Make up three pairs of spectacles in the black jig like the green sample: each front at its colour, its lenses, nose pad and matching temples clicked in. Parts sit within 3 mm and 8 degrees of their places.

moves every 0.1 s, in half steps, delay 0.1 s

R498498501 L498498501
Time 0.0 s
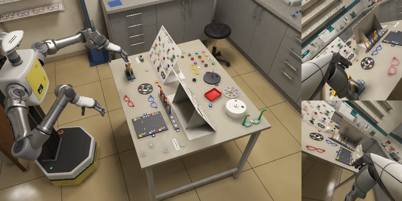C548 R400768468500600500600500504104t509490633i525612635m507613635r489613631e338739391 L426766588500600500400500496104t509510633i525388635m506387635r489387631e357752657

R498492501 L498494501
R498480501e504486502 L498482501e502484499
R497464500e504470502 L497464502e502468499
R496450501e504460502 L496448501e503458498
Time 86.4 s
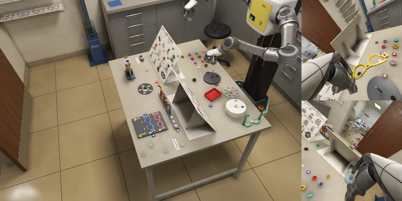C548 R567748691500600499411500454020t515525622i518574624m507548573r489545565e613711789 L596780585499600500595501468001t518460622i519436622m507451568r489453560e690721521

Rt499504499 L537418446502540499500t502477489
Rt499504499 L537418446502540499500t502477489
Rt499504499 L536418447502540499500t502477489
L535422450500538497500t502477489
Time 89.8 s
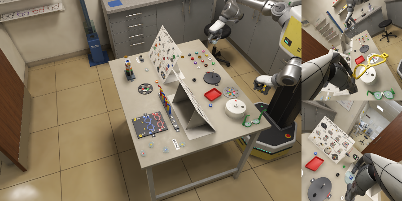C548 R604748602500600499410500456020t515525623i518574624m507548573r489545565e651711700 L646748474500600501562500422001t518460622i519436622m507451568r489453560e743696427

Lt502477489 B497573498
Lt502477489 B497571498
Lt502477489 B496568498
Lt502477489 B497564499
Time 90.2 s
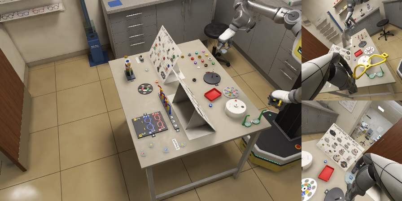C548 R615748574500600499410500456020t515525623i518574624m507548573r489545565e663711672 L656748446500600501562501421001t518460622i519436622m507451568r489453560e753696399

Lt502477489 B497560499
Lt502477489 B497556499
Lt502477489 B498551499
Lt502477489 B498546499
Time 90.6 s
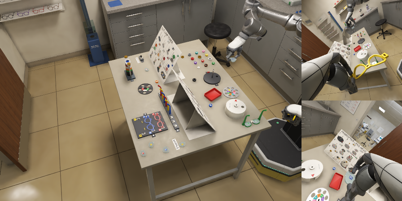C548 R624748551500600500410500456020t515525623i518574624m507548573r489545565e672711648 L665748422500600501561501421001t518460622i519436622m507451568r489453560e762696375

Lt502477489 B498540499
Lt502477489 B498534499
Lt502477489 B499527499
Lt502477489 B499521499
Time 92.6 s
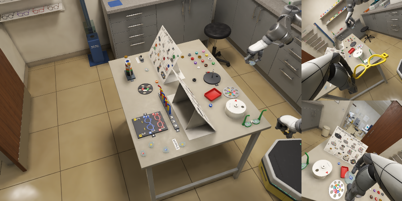C548 R653748543500600499401500489020t515525623i518574624m507548573r489545565e730711619 L649748409500600500532500405001t518460622i519436622m507451568r489453560e724696332

Lt501477489 B505561420
Lt501477489 B505563417
Lt501477489 B505564415
Lt501477489 B505567412
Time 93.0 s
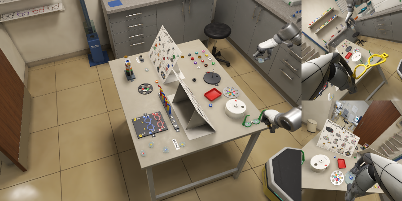C548 R669748548500600499401500512020t515525623i518574624m507548573r489545565e762711604 L634748418500600500509500400001t518460622i519436622m507451568r489453560e690696326

Lt501477489 B505567413
Lt501477489 B505567413
Lt501477489 B506567412
Lt501477489 B505566412
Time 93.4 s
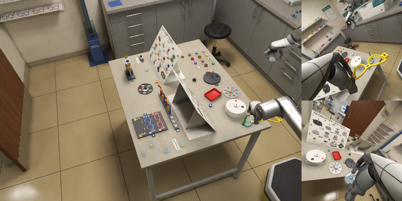C548 R688748550499600499407500536020t515525623i518574624m507548573r489545565e792711580 L622748432501600500484500401001t518460622i519436622m507451568r489453560e652696329

Lt501477489 B505565414
Lt501477489 B505564416
Lt501477489 B505562419
Lt501477489 B504559422
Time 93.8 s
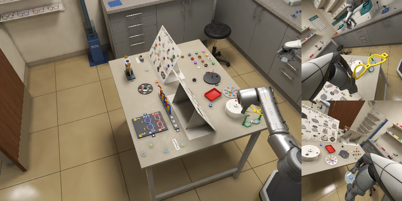C548 R706748546499600499419500558020t515525623i518574624m507548573r489545565e815711550 L613748449501600500460500408001t518460622i519436622m507451568r489453560e617696342

Lt501477489 B504556426
Lt501477489 B503554430
Lt501477489 B503550435
Lt501477489 B502547439
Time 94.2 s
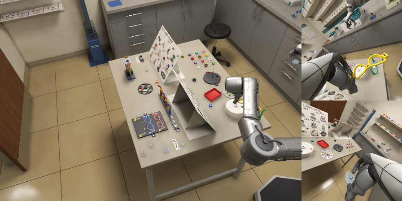C548 R719748541499600500432500573020t515525623i518574624m507548573r489545565e828711520 L609748464501600500443501418001t518460622i519436622m507451568r489453560e589696359

L502498499501500502500t501477489 B502542445
Lt501477489 B502538451
Lt501477489 B502533457
L504498499t501477489 B501528463
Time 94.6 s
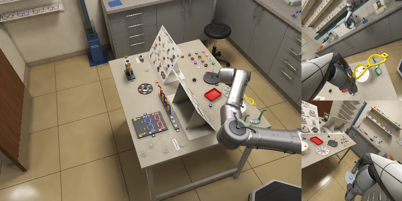C548 R731748533499600500447500585020t515525623i518574624m507548573r489545565e833711496 L607748478500600500428500430001t518460622i519436622m507451568r489453560e571696376

Lt501477489 B500522470
Lt501477489 B500517477
Lt501477489 B500512485
Lt501477489 B500507491
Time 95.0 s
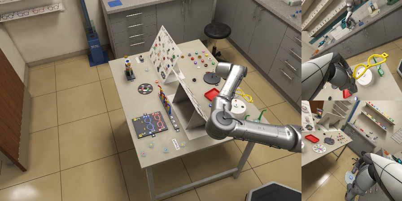C548 R736748528499600500454500589020t515525623i518574624m507548573r489545565e834711482 L608748485500600500422500437001t518460622i519436622m507451568r489453560e563696386

Lt501477489 B500503497
Lt501477489 B500504500
Lt501477489 B500510501
Lt501477489 B500516500
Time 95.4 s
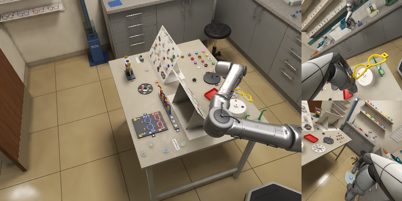C548 R736748527499600500456500590020t515525623i518574624m507548573r489545565e834711479 L608748486500600500421500438001t518460622i519436622m507451568r489453560e561696388

Lt501477489 B500521500
Lt501477489 B500526500
Lt501477489 B500531500
Lt501477489 B500536500
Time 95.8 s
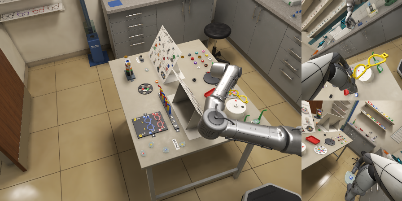C548 R728748525499600500456500590020t515525623i518574624m507548573r489545565e826711477 L600748483500600500421500438001t518460622i519436622m507451568r489453560e553696385

Lt501477489 B500541500
Lt501477489 B500545500
Lt501477489 B500550500
Lt501477489 B501555499
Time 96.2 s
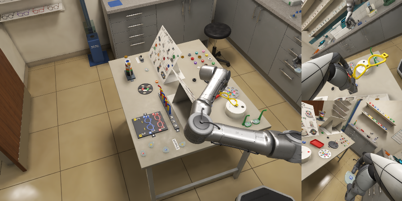C548 R715749520499600500456500590020t515525623i518574624m507548573r489545565e810711472 L587748479500600500421500438001t518460622i519436622m507451568r489453560e538696380

Lt501477489 B502560497
Lt501477489 B501562500
Lt501477489 B499565502
Lt501477489 B499568501
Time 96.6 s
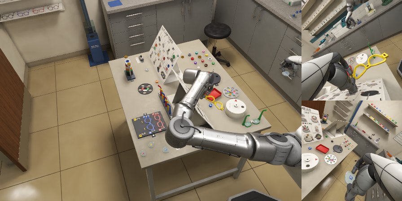C548 R695749514499600499456500590020t515525623i518574624m507548573r489545565e787710465 L566748473499600500421500438001t518460622i519436622m507451568r489453560e514695369

Lt501477489 B500569500
Lt501477489 B501570500
Lt501477489 B501573500
Lt501477489 B501575500
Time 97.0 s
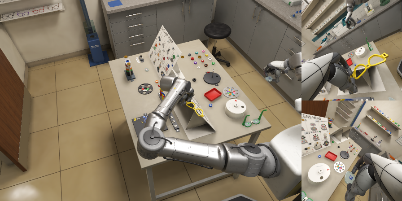C548 R663748503499600500456500590020t515525623i518574624m507548573r489545565e759710455 L535748462500600500421500438001t518460622i519436622m507451568r489453560e487695360

Lt501477489 B500576501
Lt501477489 B499577501
Lt501477489 B499578500
Lt501477489 B501580499
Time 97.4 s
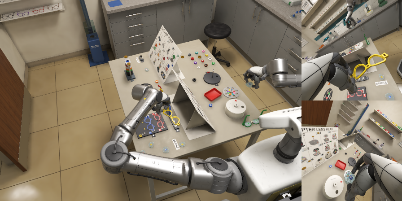C548 R634746492500600501455499589020t515525623i518574624m507548573r489545565e731710445 L506748450501600501422501438001t518460622i519436622m507451568r489453560e458696353

Lt501477489 B501576500
Lt501477489 B499574501
Lt501477489 B499573501
Lt501477489 B499573501
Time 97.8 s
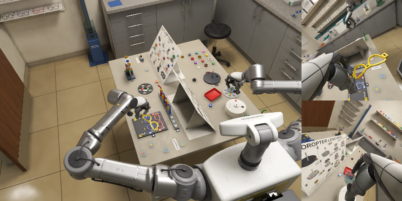C548 R602748482499600500456500590020t515525623i518574624m507548573r489545565e703709431 L474747441500600501421500438001t518460622i519436622m507451568r489453560e427695343

Lt501477489 B500570501
Lt501477489 B501568500
R507500500500500500500 Lt501477489 B500564499
R492502506 Lt501477489 B499562499
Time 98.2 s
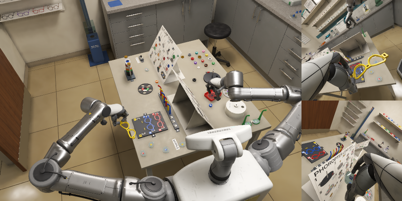C548 R576748474500600500456500590020t515525623i518574624m507548573r489545565e673710424 L448748432500600501421501438001t518460622i519436622m507451568r489453560e398696334

Lt501477489 B500559500
Lt501477489 B500556500
Lt501477489 B500551500
Lt501477489 B500547500
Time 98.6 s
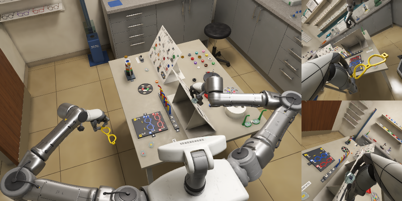C548 R549749466500600500456501590020t515525623i518574624m507548573r489545565e647711419 L420749425501600500422501438001t518460622i519436622m507451568r489453560e375696327

Lt501477489 B500542500
Lt501477489 B499537500
Lt501477489 B499532500
Lt501477489 B500527500
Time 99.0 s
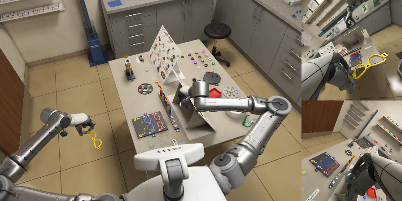C548 R533748460500600500456500590020t515525623i518574624m507548573r489545565e630711412 L404748418500600501421501438001t518460622i519436622m507451568r489453560e358696321

Lt501477489 B501522500
Lt501477489 B500517500
Lt501477489 B500512500
Lt501477489
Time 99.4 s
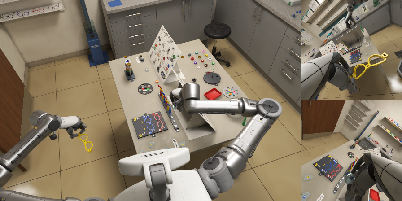C548 R523748457500600500456500590020t515525623i518574624m507548573r489545565e621711409 L395748415500600500421501438001t518460622i519436622m507451568r489453560e348696318

Lt501477489
Lt501477489
Lt501477489
Lt501477489
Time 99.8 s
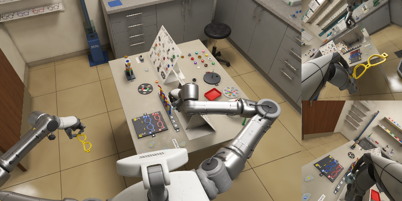C548 R522748456500600500456500590020t515525623i518574624m507548573r489545565e620711409 L394748415500600500421501438001t518460622i519436622m507451568r489453560e347696317

Lt501477489
Lt501477489
Lt501477489
Lt501477489
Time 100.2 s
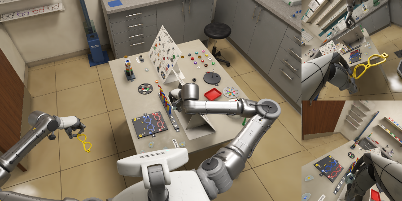C548 R522748457500600500456500590020t515525623i518574624m507548573r489545565e620711409 L394748415500600500421500438001t518460622i519436622m507451568r489453560e347696317

Lt501477489
Lt501477489
Lt501477489
Lt501477489 B501503497
Lt501477489 B502507493
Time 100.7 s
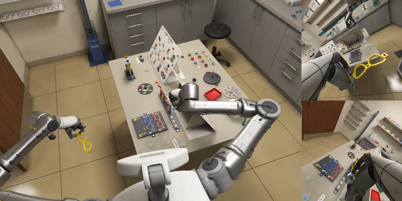C548 R522748457500600500456500590020t515525623i518574624m507548573r489545565e620711409 L394748415500600500421500438001t518460622i519436622m507451568r489453560e347696317

Lt501477489 B503513488
Lt501477489 B504518484
Lt501477489 B505523479
Lt501477489 B506527474
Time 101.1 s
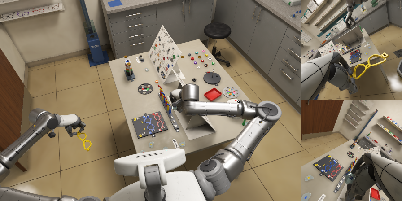C548 R523749456500600500459500591020t515525623i518574624m507548573r489545565e618711405 L393748418500600500420500441001t518460622i519436622m507451568r489453560e343696322

Lt501477489 B508532469
Lt501477489 B509537465
Lt500477489 B510542461
Lt500477489 B511546457
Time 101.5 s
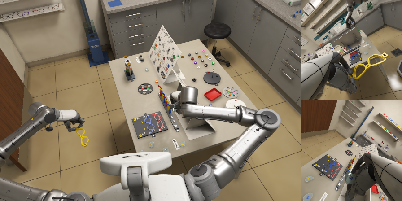C548 R523748453500600500465500594020t515525623i518574624m507548573r489545565e613711394 L391748425500600500415500447001t518460622i519436622m507451568r489453560e332696335

Lt500477489 B513550452
Lt500477489 B514553449
Lt500477489 B515557446
Lt500477489 B516559443
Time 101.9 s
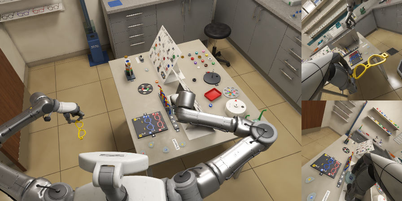C548 R522748447500600500480500598020t515525623i518574624m507548573r489545565e604711377 L387748439500600500408500460001t518460622i519436622m507451568r489453560e317696357

Lt500477489 B517562440
Lt500477489 B518566437
Lt500477489 B518569435
Lt500477489 B519570433
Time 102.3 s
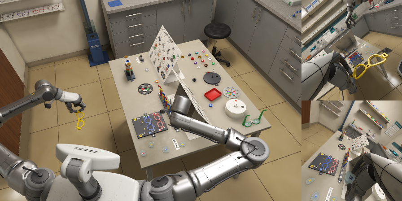C548 R520748441500600500497500600020t515525623i518574624m507548573r489545565e589711358 L386748457500600500403500476001t518460622i519436622m507451568r489453560e303696388

Lt500477489 B520571432
Lt500477489 B521573430
Lt500477489 B521574429
Lt500477489 B521574428
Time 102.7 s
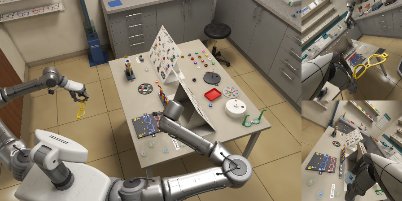C548 R516748435500600500517500599020t515525623i518574624m507548573r489545565e567711340 L388748477500600500400500496001t518460622i519436622m507451568r489453560e293696425

Lt500477489 B521575428
Lt500477489 B521575429
Lt500477489 B521575429
Lt500477489 B520574429
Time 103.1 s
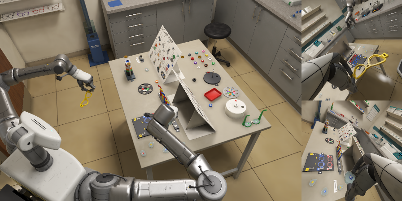C548 R511748429500600500537500593020t515525623i518574624m507548573r489545565e541711325 L395748497500600500401500517001t518460622i519436622m507451568r489453560e291696466

Lt500477489 B520573429
Lt500477489 B520572431
Lt500477489 B520570433
Lt500477489 B519568435
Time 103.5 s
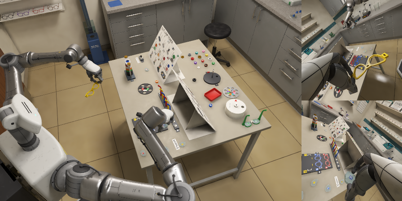C548 R506748425500600500555500583020t515525623i518574624m507548573r489545565e514711317 L405748514500600500407500537001t518460622i519436622m507451568r489453560e297696506

Lt500477489 B518566437
Lt500477489 B517563440
Lt500477489 B516560442
Lt500477489 B515557445
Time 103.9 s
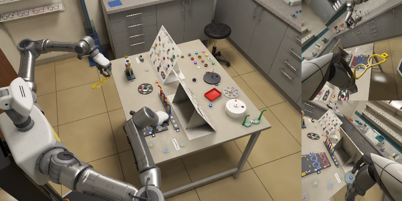C548 R500748422500600500568500573020t515525623i518574624m507548573r489545565e488711314 L416748527500600500414500551001t518460622i519436622m507451568r489453560e310696540

Lt500477489 B514553449
Lt500477489 B513550453
Lt500477489 B512546456
Lt500477489 B510542460
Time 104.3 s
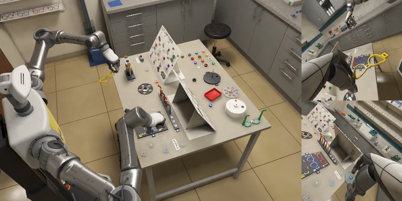C548 R495748420500600500580500561020t515525623i518574624m507548573r489545565e467711315 L429748538500600500424500565001t518460622i519436622m507451568r489453560e325696565

Lt500477489 B509537464
Lt500477489 B508533469
Lt500477489 B507529473
Lt500477489 B505523478
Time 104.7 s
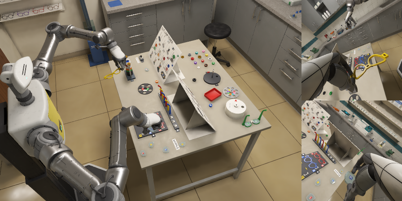C548 R491748420500600500586500552020t515525623i518574624m507548573r489545565e452711318 L438748544500600500432500573001t518460622i519436622m507451568r489453560e337696582

Lt500477489 B504518483
Lt500477489 B503513488
Lt500477489 B502508492
Lt500477489
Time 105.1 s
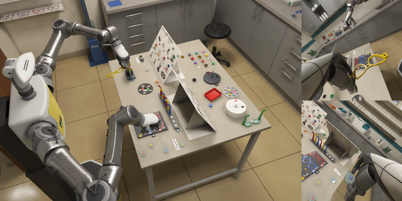C548 R489748420500600500588500547020t515525623i518574624m507548573r489545565e445711320 L443748546500600500435500576001t518460622i519436622m507451568r489453560e344696590

Lt500477489
Lt500477489
Lt500477489
Lt500477489
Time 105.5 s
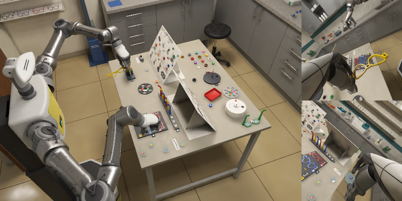C548 R489748419500600500588500547020t515525623i518574624m507548573r489545565e444711320 L444748546500600500436500577001t518460622i519436622m507451568r489453560e345696590

Lt500477489
Lt500477489
Lt500477489
Lt500477489
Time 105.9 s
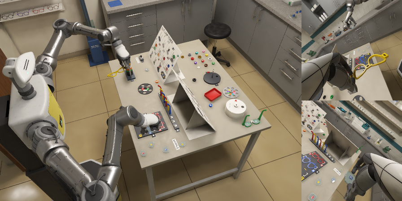C548 R489748419500600500588500547020t515525623i518574624m507548573r489545565e444711320 L444748546500600500436500577001t518460622i519436622m507451568r489453560e345696590

Lt500477489
Lt500477489
L500502493500504500500t500477489
L502508486500510500500t500477489
L507520473500518500500t500477489
L511532457500528500500t500477489
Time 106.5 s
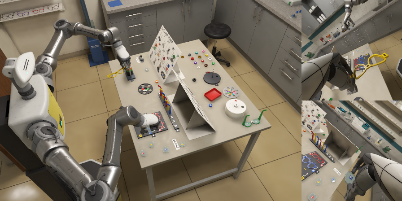C548 R489748419500600500588500547020t515525623i518574624m507548573r489545565e444711320 L444750544500600500440500580001t518460622i519436622m507451568r489453560e347697590

L516538447500534500500t500477489
L518540443500536500500t500477489
L517542441500538500500t500477489
L517542441500538500500t500477489
